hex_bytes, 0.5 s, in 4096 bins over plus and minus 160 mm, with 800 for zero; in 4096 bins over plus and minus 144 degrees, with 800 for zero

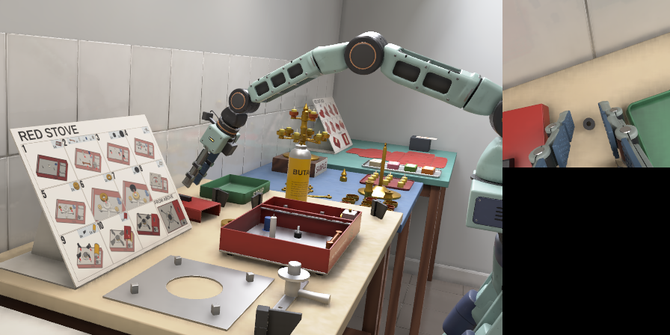R -139 348 1531, -46 85 24, 45 0 89, 36. Base. Camera 1236, 2 19 98, 100 -8 0

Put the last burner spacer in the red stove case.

7E081A85A7FE806809BCF800800800
